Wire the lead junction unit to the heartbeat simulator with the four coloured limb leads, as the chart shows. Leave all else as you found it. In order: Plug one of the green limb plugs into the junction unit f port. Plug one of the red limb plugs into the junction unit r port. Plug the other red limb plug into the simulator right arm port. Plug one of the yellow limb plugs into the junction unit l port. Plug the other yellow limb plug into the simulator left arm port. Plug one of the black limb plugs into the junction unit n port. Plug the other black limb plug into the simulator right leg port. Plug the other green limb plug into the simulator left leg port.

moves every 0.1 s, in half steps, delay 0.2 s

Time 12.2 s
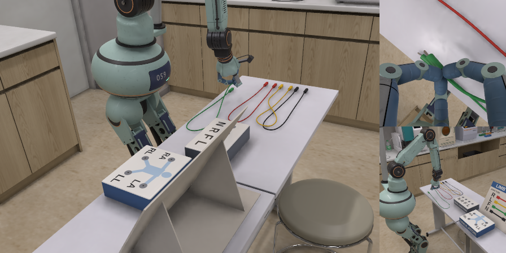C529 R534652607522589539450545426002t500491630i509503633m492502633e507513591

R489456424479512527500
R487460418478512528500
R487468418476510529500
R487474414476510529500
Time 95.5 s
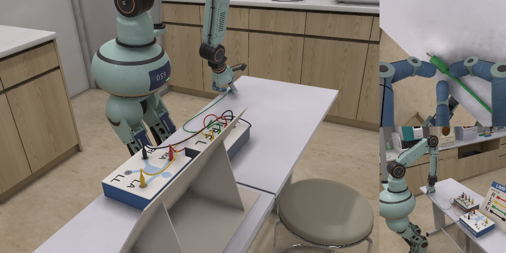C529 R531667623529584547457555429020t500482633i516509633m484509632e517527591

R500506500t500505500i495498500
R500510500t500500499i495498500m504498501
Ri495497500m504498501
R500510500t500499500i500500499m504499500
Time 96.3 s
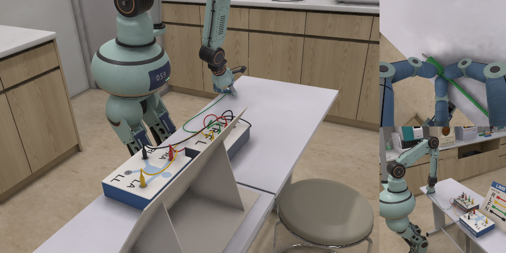C529 R531669623529584547457555429010t500483632i511505632m490503633e518530591

R499480498t500503498i493497497m504499495
R498470495t500504499i493497497m506498496
R494462492t500503499i493497496m507498495
R492460488t500503499i492497495m508497495
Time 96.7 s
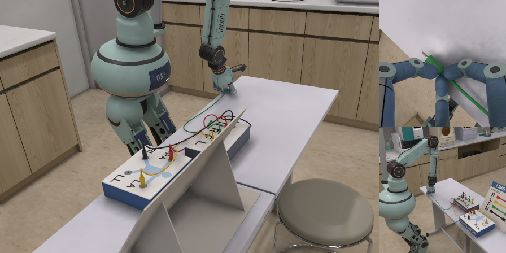C529 R531666623529584547457555429007t500485631i510504632m491503632e516527591

R492464486t500503498i491496494m509497494
R494478492t500503499i490496494m510496494
Rt500503499m510496493
Rt500503499i490496493
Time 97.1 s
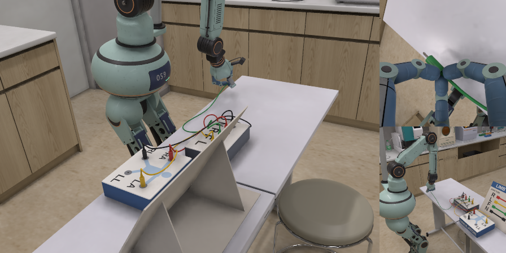C529 R529658621529584546457555429005t500487630i509504632m491503633e511519591

Rt500502500i489496493m511497493
R498496496499500503500
R487478475493502508500t500502500
R474456453486504513500m512497492
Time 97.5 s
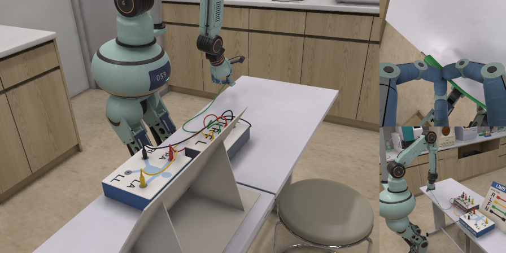C529 R529657620529584547457555429002t500490629i509502632m491502633e511518591

R466440436482506517500
R462436432480506523500t500502499
R463432429478508523500i489496492
R462434427478508523500
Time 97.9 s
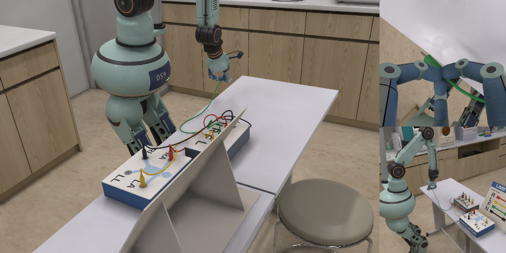C529 R524649611523590538450544426002t500490629i508502633m491501633e502506592

R459438424478506523500
R457444421478506523500
R457452416478506523500
R456460413478506523500
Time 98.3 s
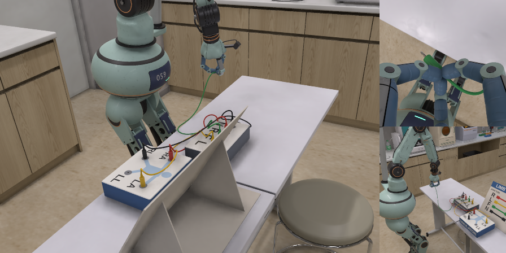C529 R515635595509597522441523423002t500490629i508502633m491501633e486492598

R451470408478508523500
R450478406477506522500
R449488407479506521500
R449496407481506520500
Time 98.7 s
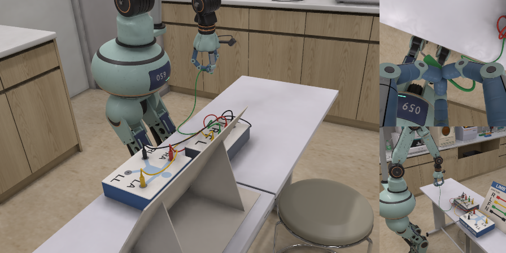C529 R505626575495600506435501424002t500490629i508502633m492501633e478487600

R450500404482506519500
R450500406482504519500
R448500405481504520500
R449502407481504520500
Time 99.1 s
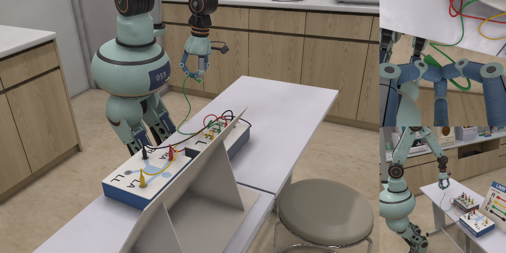C529 R494624554481598493432482428002t500490629i508502633m492501633e477489594

R450502406482506517500
R450500406482506517500
R448500405481504520500
R448502405481504520500
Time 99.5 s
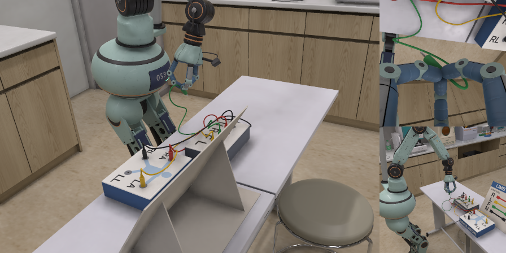C529 R482624531467592481433463436002t500490629i508502633m492501633e477495583

R450502406482506517500
R450502406482506517500
R450502406481504520500
R449502407481504520500
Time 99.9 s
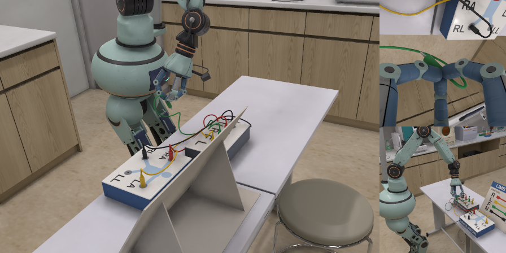C529 R472624512456585472436448443002t500490629i508502633m492501633e477500576

R448504405482504517500
R448504405482504517500
R450506406482504517500
R452516410482504517500
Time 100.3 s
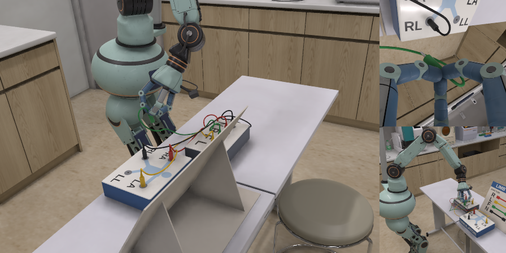C529 R460624491444574463442433453002t500490629i508502633m492501633e476510565

R457542421485504516500
R467568438490502511500
R478576462
R489570481
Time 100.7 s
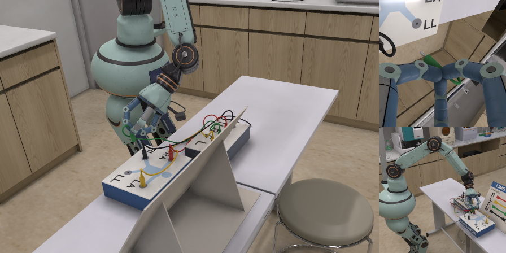C529 R450628472435563458449422464002t500490629i508502633m492501633e474524554

R495542494
hold
hold
hold
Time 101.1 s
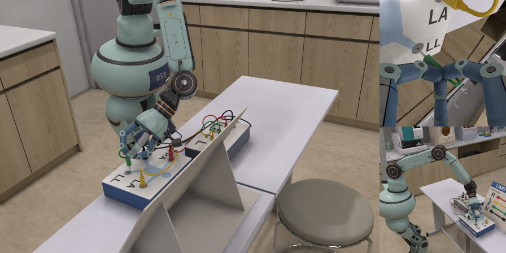C529 R447641466433560457450420466002t500490629i508502633m492501633e474537547

R497506499
R496510500498500501500
R494510501
R494510501
